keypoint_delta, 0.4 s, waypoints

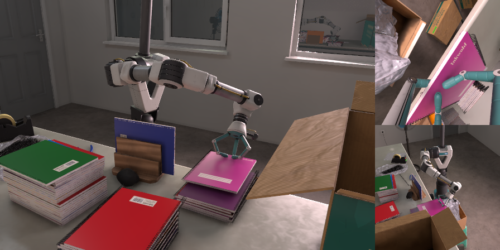R 172 640 1172, -28 75 -60, -31 -66 -68, 25, tips 0 23 182, 14 10 144, -14 10 145. Base. Camera 1464, 1 36 93, 100 -1 0

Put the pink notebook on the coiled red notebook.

R490419482503504503498492493t500513489i500498501m500499501 B500500500
